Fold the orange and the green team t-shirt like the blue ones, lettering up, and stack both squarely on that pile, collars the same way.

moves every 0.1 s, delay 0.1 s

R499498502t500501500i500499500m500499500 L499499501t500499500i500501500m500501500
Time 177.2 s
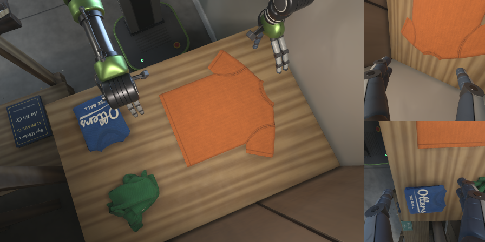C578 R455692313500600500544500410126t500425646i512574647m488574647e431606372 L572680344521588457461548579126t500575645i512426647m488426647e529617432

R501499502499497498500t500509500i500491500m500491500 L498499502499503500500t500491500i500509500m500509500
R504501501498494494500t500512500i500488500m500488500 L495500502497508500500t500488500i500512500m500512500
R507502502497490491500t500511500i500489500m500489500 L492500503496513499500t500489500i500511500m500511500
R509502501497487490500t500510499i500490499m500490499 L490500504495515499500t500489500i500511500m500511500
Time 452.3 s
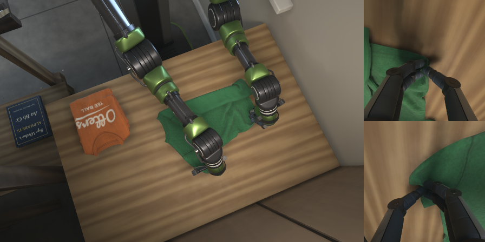C578 R529736255500600500450500587000t500495646i512507647m488505647e467676339 L578736300500600500553500415000t500504646i512492647m488493647e539696395

L506498499
R500498501 L507498499
L508498499
L508499499
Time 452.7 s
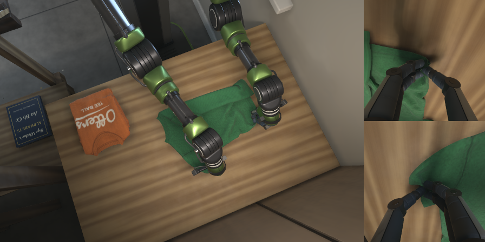C578 R529736255500600500450500587000t500495646i512507647m488505647e467676339 L580736299500600500553500415000t500504646i512492647m488493647e540695394

L509499498
L509499498
R499499501
L503499499
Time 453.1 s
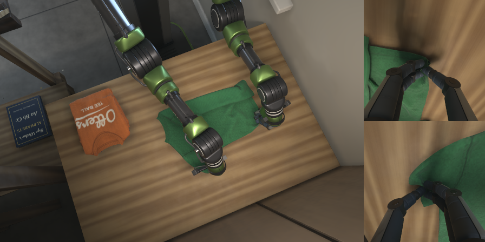C578 R529736255500600499450500587000t500495646i512507647m488505647e467676339 L583736299500600500553500415000t500504646i512492647m488493647e542693393

hold
hold
hold
R498494502 L499497502499500499500
R498489504499501499500 L499495503498500499500
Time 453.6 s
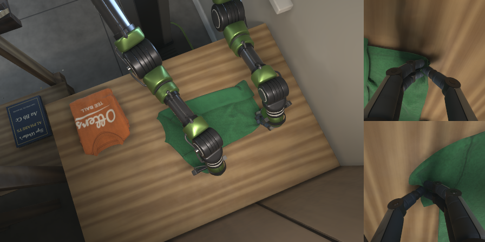C578 R529736255500600500450500587000t500495646i512507647m488505647e467676339 L583736298500600500553500415000t500504646i512492647m488493647e542693393

R497485506498502499500 L498493503497500498500
R496483508497502499500 L498492503496500499500
R496481509496502499500 L498492504496500499500
R495481511496502499500 L498492504496500499500
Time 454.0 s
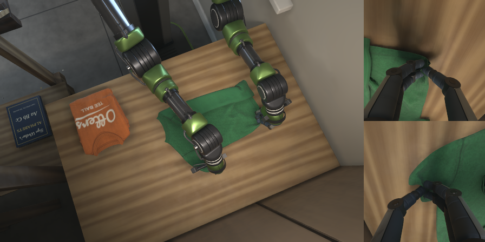C578 R528731256501600497452503588000t500495646i512507647m488505647e466680342 L583734299501600496553496415000t500504646i512492647m488493647e541695395

R495481512496502498500 L498492505497500498500
R495481513496502498500 L498491505496500498500
R494481515496502498500 L498492506496500498500
R493480516496503499500 L497492507496500498500
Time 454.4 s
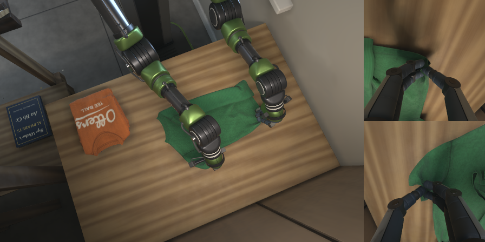C578 R527725260503600492454509588000t500495646i512507647m488505647e463686346 L583731300503600492553492416000t500504646i512492647m488493647e540697398

R492481518496503499500 L497492507496500498500
R492482519496503499500 L497492508496500498500
R491483521495503498500 L497493509496500499500
R490484522495503498500 L496493509496500499500
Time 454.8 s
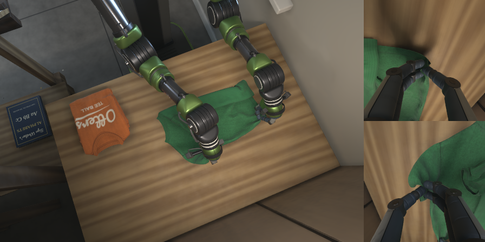C578 R525719265504599487457514589000t500495646i512507647m488505647e461691352 L582729302505599488553487416000t500504646i512492647m488493647e538700401

R490486524495503498500 L496493509496500498500
R490487525495503499500 L496494510496500498500
R489489526495503499500 L496494510495500498500
R488491526495503499500 L496496511495500498500
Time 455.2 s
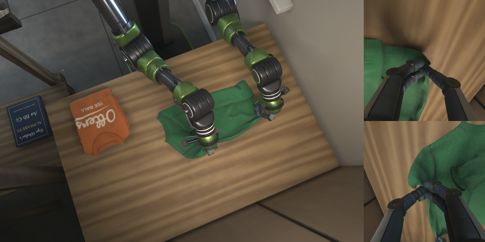C578 R522715273506598481461520590000t500495646i512507647m488505647e458697358 L581727305507598483553482417000t500504646i512492647m488493647e537703405

R489493527496503498500 L496496510495499498500
R489495527496503498500 L496497511496499498500
R488498527496503498500 L495498510496500498500
R488500527495503498500 L495499511496500498500
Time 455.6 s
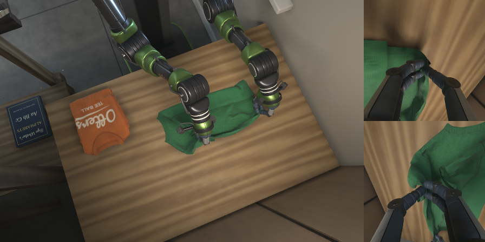C578 R518713281507597476464525590000t500495646i512507647m488505647e453702366 L580726308509597478553477418000t500504646i512492647m488493647e534705410

R489503527495503498500 L496500510495500498500
R489504526495503498500 L496501510495500498500
R489506525495502498500 L496502510495500498500
R490508524495502498500 L496502509496500498500
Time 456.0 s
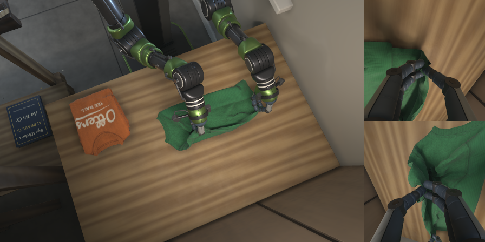C578 R515714289509595470468531589000t500495646i512507647m488505647e448707374 L579727311512596473552471420000t500504646i512492647m488493647e532708416

R490510523496502498500 L496503509496500498500
R491512522496503498500 L496504508496500498500
R492513520496503498500 L497505508495500499500
R492514518496503498500 L497505507496500499500
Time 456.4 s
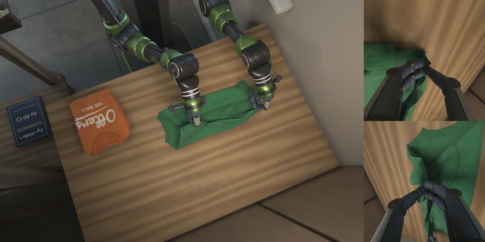C578 R512718296510593465471536589000t500495646i512507647m488505647e442711381 L578728314513594469551466421000t500504646i512492647m488493647e530710421

R493514516496502498500 L498505507496500499500
R493515514496502498500 L497505506496499498500
R494516513496502498500 L498506506496499498500
R495516512496502497500 L497506505496500498500
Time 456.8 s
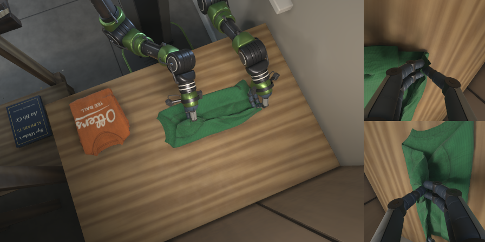C578 R510723301511591461474541588000t500495646i512507647m488505647e436713387 L577730315515592465551462423000t500504646i512492647m488493647e529712425

R496516511496502498500 L498506504496500499500
R496515509496502498500 L498506504497500499500
R497515507496502498500 L499506503497500499500
R497514506497502498500 L499505503497500498500
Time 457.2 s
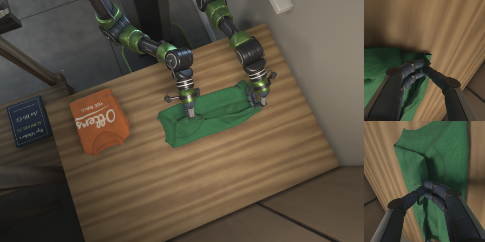C578 R509728304513589457477545586000t500495646i512507647m488505647e431714391 L577732316516591461551459424000t500504646i512492647m488493647e527712428

R498510504
hold
hold
hold
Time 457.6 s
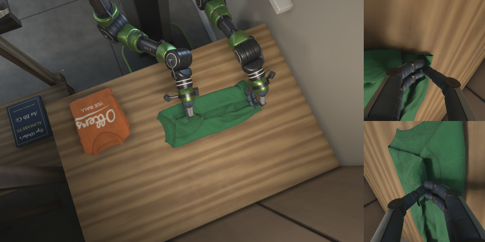C578 R508731304513588455479547586000t500495646i512507647m488505647e430714393 L577733317517590460550457425000t500504646i512492647m488493647e527713430

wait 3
R500499500
hold
R500500499
hold
hold
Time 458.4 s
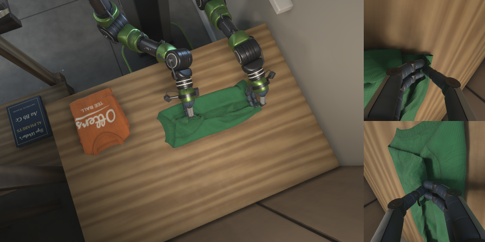C578 R508731304513588455479547586000t500495646i512507647m488505647e430714392 L576733317517590460550457425000t500504646i512492647m488493647e527713430

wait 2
R499499502
R498500504 L499500502
R497500506
R496500507 L499500503
R496500507 L499499503
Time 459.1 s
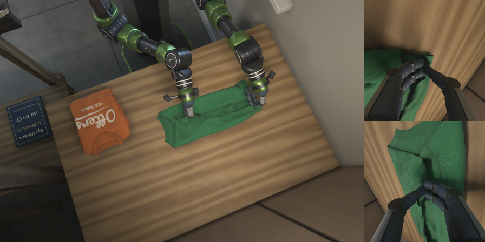C578 R508731305513588455479547586000t500495646i512507647m488505647e429715393 L576733317517590460550457425000t500504646i512492647m488493647e526713430

R496501507 L499499503
R496501507 L498500503
R496501506
hold
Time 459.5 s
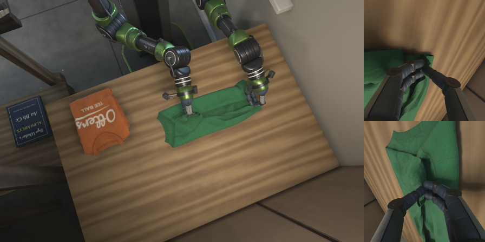C578 R507731307513588455479547586000t500495646i512507647m488505647e427715394 L576733318517590460550457425000t500504646i512492647m488493647e526713431

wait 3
R499499501
hold
R499499501502500500500t500521487i500483491m500485491 L500499501502500501500t500480488i500517492m500516492
R499500501505500501500t500505494i500496496m500498496 L500500501505500502500t500495494i500504496m500503496
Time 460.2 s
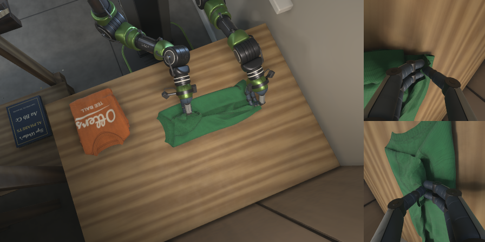C578 R506731308513588455479547586000t500495646i512507647m488505647e427715395 L576733318517590460550457425000t500504646i512492647m488493647e526713431

R499500500509500502500t500487499i500510499m500512499 L500500501508500503500t500512499i500490499m500489499
R498501500511500503500t500486500i500516500m500513500 L499500501509500504500t500515500i500485500m500484500
R498501501512500504500t500479502i500517501m500518502 L499500502510499504500t500522501i500483501m500483501
R497500502512500504500t500488501i500510501m500511501 L498500503510499504500t500513501i500491501m500490501
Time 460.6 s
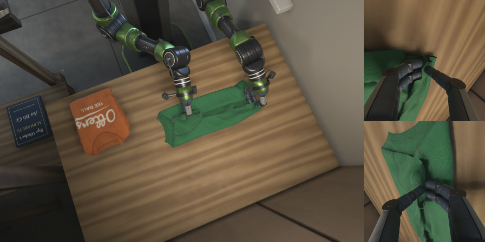C578 R506732308511592464478538590015t500484645i512517646m488515646e430714392 L576734318514593467552465422015t500515645i512482646m488483646e528712427

R497500503512500504500t500494500i500503500m500506500 L498500503511500504500t500506500i500497500m500497500
R497500503512500503500m500501500 L498500504511500505500
R497500503512500503500 L498499504511500505500
R496500503512500503500 L498499504510500505500
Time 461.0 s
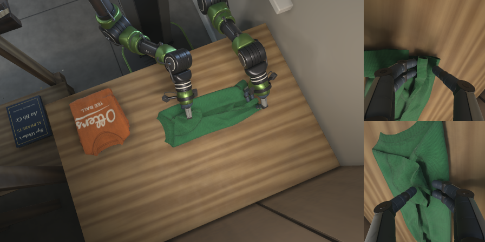C578 R505732309507597476476525594030t500476645i512523647m488523646e434713388 L575734319510597478553477419030t500524645i512477646m488477646e530710421

R496500504510500503500 L498499504509500504500
R495500505507500502500 L497499505
R495500507505500502500 L497499507504499501500
R494500509 L496500509503499501500
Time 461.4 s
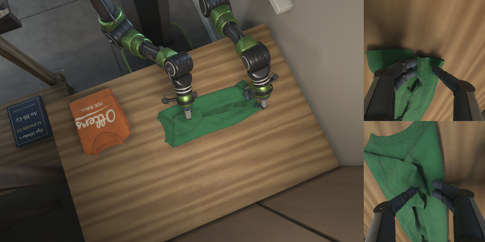C578 R504733310504599487476514596030t500476645i512523646m488523647e436713386 L575734320505599487554486417030t500524645i512477646m488477646e531709418

R493500510503500501500 L495500510503499501500
R492500511 L495500510
R492500511502500501500 L495500510503500501500
R492500512502500501500 L495499510
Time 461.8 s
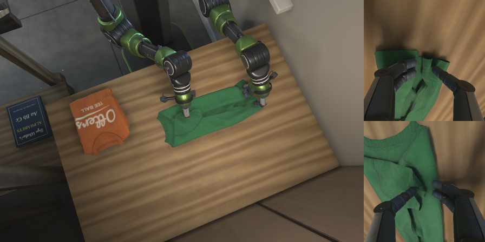C578 R502733313503599490476511596030t500476645i512523646m488523647e435713387 L573734324505599490555489417030t500524645i512477646m488477646e531710419

R492500512503500501500 L495499510503500501500
R492501512 L495499510502499501500
R493500510503500500500 L496499510502499502500
R493500508 L496499509502499502500
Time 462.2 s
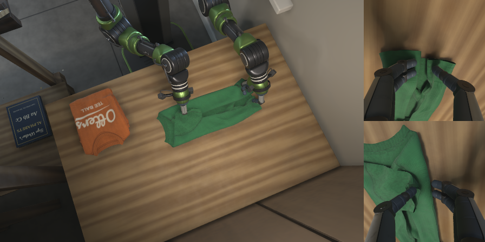C578 R499733317502600492475508597030t500476645i512523646m488523647e433714389 L572734327504600493556492417030t500524645i512477646m488477646e530710421

R494498506502500501500 L497498508
R494496505 L497496507502499501500
R494492504501499501500 L497492506501499500500
R494487503 L498488506
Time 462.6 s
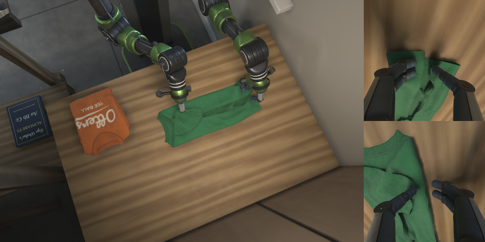C578 R497733318501600494475506597030t500476645i512523646m488523647e432714389 L571734329502600495557495418030t500524645i512477646m488477646e530710421

R494483503500498500500 L498483505500498500500
R494479502 L499480506
R494478501500498500500 L500478504500498500500
R494478500 L500478504
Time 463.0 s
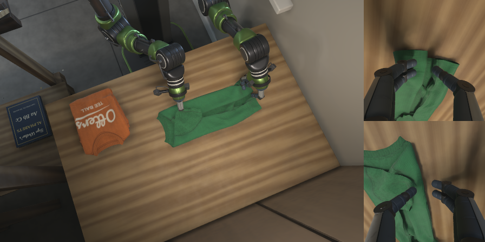C578 R496727319501600494474506596030t500476645i512523646m488523647e433714389 L571729331502600495558495419030t500524645i512477646m488477646e530710420

R493479498500498500500 L501479503499498500500
R491480496499498500500 L502480503499498499500
R488481494498497499500 L503481502498497499500
R486482492497497499500 L504481502497497499500
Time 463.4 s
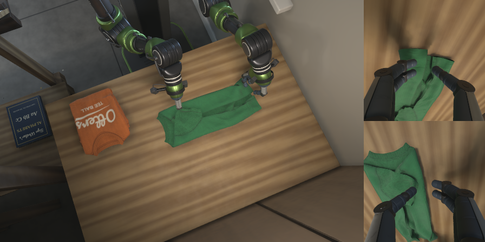C578 R493721318502600494472506596030t500476645i512523646m488523647e434713387 L571722331502600494560494420030t500524645i512477646m488477646e531709419

R487485492 L504484501
R491491495498499500500
L501495501
hold
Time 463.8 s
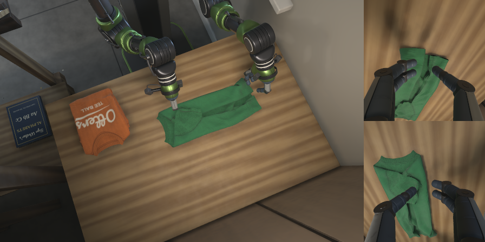C578 R490716316503600492469509595030t500476645i512523646m488523647e433713386 L572718331503600492561492421030t500524645i512477646m488477646e532709418

hold
hold
R498501490500499496500t500508500i500492500m500495500 L501501497497498502500
R498502480500499493500t500510500i500490500 L502502494493496504500
R496504471499499490500t500504500i500495500m500495500 L503504492491495506500
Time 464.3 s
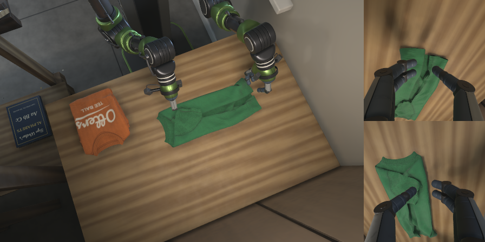C578 R490717314504600491469509595024t500479645i512520647m488521647e433713386 L573718331502600491562491422030t500524645i512477646m488477646e532709418

R497504469499499489500t500505500i500495500m500495500 L503505491490495507500
R496505470499499488500t500503500m500495500 L503506491490495508500
R497506472499499488500t500502499i500498499m500498499 L503506492490495508500
R496507474499500488500t500509497i500493498m500493498 L503506493489495508500
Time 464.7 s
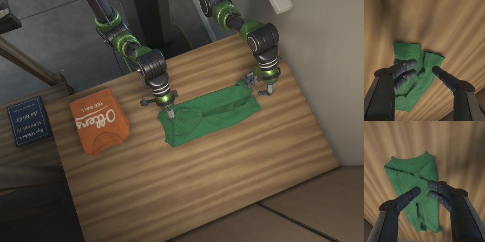C578 R489718304516598491469513594012t500485645i512514647m488515647e431713384 L574720328495598480567488427030t500524645i512477646m488477646e533710420

R497507476499500488500t500502499i500498499m500498499 L502506494489495507500
R497508479499500488500t500506498i500495499m500495499 L502507494489495507500
R497508481499499488500t500496502i500503501m500501501 L502508495490495507500
R498509484499499488500 L502508496490495507500
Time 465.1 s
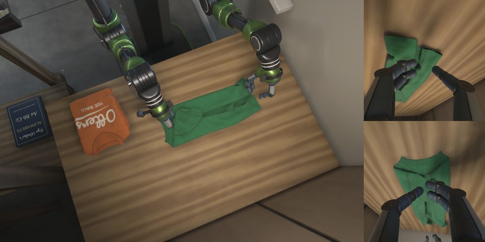C578 R489721296529595491471518594003t500490643i512509645m488511645e429713383 L575722325489594468572486432030t500524645i512477646m488477646e532711424

R498509486499499488500 L502508497490495508500
R499510490499499488500 L501509498489495508500
R498510492499500489500 L500510498490495507500
R499511495499500492500 L500509499492496505500
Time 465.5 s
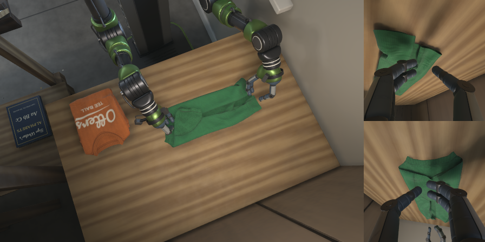C578 R489724292541591491472522594009t500486645i512513646m488512646e427714385 L575725323483589457577485438030t500524645i512477646m488477646e531712428

R500511497 L500510499
R501512499 L499510499
R501513499 L499512499
R500513499 L499512500
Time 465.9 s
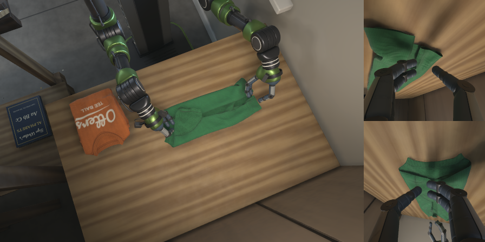C578 R489728291546588490474524593009t500486645i512513646m488512646e426714386 L575728323481586452579484441030t500524645i512477646m488477646e530713430

R500515499 L499513500
R500515500 L499513500
R500515500 L499513500
R500511501 L499510501
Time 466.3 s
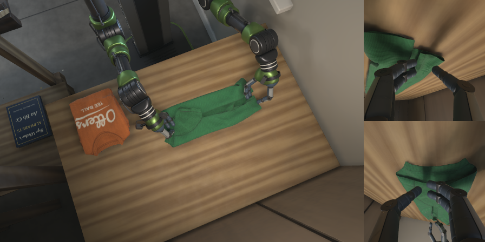C578 R489733290546588490474524593009t500486645i512513646m488512646e425714387 L575732322481586452579485441030t500524645i512477646m488477646e529713431

hold
hold
hold
hold
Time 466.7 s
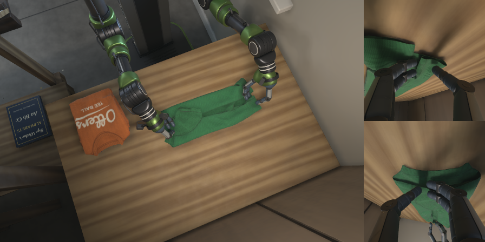C578 R489735290546588490474524593009t500486645i512513646m488512646e425714388 L575735323481586452579484441030t500524645i512477646m488477646e529713431

hold
L500500500
R500500500 L499501499
hold
L499502499
R500500501
L499502499
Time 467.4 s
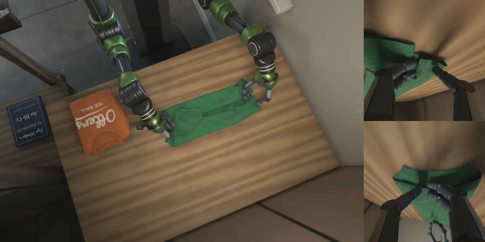C578 R489735290546588490474524593009t500486645i512513646m488512646e425714388 L575735322481586452579484441030t500524645i512477646m488477646e529713431

R500501501
hold
L499501500i500500501
hold
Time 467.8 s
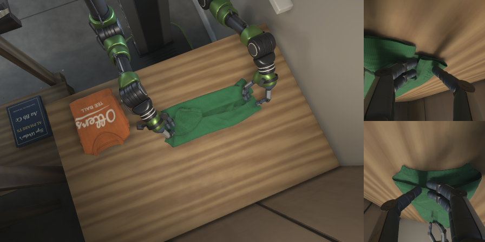C578 R489735290546588490474524593009t500486645i512513646m488512646e425714388 L574736322481586452579484441030t500524645i512477646m488477646e529713431

Li500499501
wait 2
Li500498501
hold
R500500500
Li500497501
hold
R500500501
R499500503 L500501499
R498501506 L501501496i500497501
R496501509 L502501493
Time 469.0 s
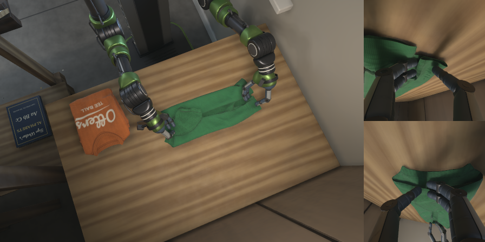C578 R489736290546588490474524593009t500486645i512513646m488512646e425714388 L574735321481586452579485441030t500524645i512477646m488477646e529713431

R495501510 L502500491
R494502511 L502499491
R494502512 L502499490
R495503513i500501501 L502498490
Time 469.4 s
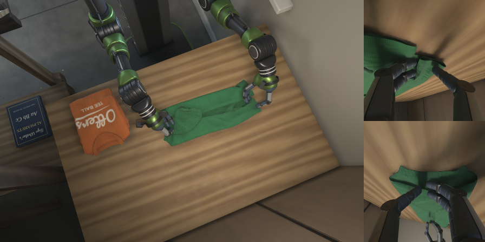C578 R488736293546588490474524593009t500486645i512512646m488512646e424715392 L575735319481586452579485441031t500524645i512476647m488477646e531712428

R495503513 L502498489
R495503513i500504502 L501498489i500500501
R495503514i500506502 L500498487i500501500
R495503515i500508503 L499500486
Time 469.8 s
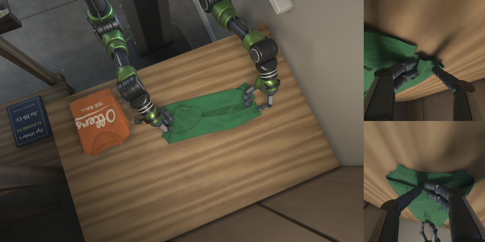C578 R486737297546588490474524593007t500486645i512508645m488512646e422715396 L576735315481586452579485441031t500524645i512475648m488477646e532711425

R495504516i500509504 L499501486i500502499
R496504516i500510504 L499501485
R496504516i500512504 L499501485
R496504517i500514505 L498501484
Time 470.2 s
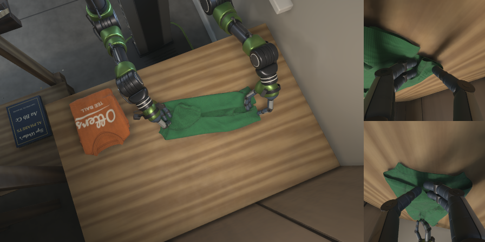C578 R485737301546588490474525593006t500486645i512507644m488512646e420715400 L576735310481586452579485441030t500524645i512477647m488477646e533710421

R496504517i500515505 L497502484
R497505518i500517506 L496501483
R497505518i500518506 L496498485
R498505519i500519506 L497496486
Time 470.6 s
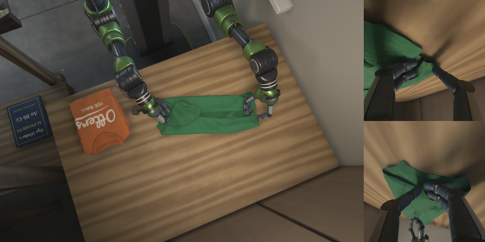C578 R484737306546588489474525593006t500486645i512507644m488512646e418715405 L575736305481586452579485441029t500524645i512478646m488477646e534708417

R498505519i500521507 L497495486
R498505520i500522507 L496496486
R498505520i500523507 L495497484
R499505517i500525507 L495499486
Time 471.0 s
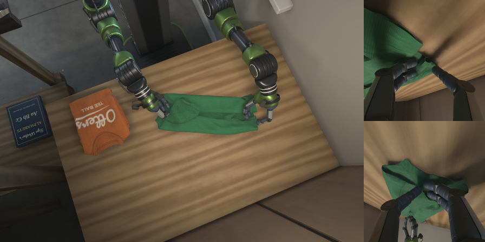C578 R483737312546588489474525593007t500486645i512507644m488512646e415714409 L574735300481586452579485441030t500524645i512477647m488477646e535707413

Ri500525507
Ri500526507
R500506504i500527507
Ri500528507
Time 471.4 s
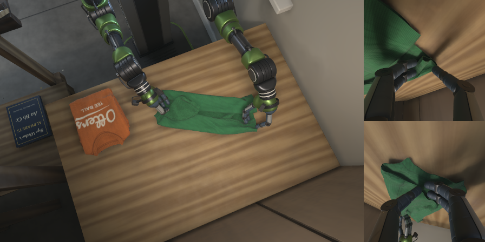C578 R483737315546588489474525593008t500486645i512509645m488512646e414714411 L573735297481586452579484441030t500524645i512477647m488477646e535706412

Ri500528507 L499499501
Ri500529507
Ri500529507
Ri500530507
Ri500531507
hold
Ri500532507 L500498501
R500506503i500532507 L500496503
R500505503i500533507 L501494506
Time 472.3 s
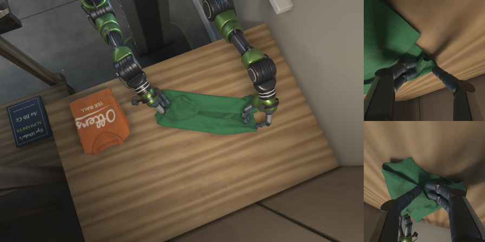C578 R483736315546588489474525593008t500486645i512511646m488512646e414714411 L573734297481586452579484441030t500524645i512477647m488477646e535706412

R500504503 L501494509
R500504503 L502496511
R500504503i500532505 L502499513
Ri500530505 L502502512
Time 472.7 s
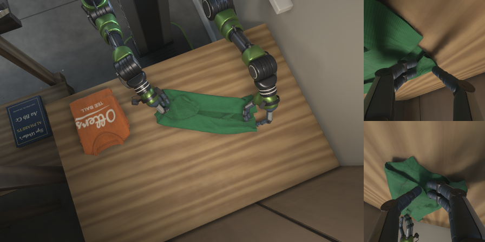C578 R483736315546588489474525593010t500486645i512515648m488512646e414714411 L574733300482586452579484441030t500524645i512477647m488477646e535707414

L501505509
Ri500527504 L501507505
Ri500526504 L500507502
Ri500525504 L500506501
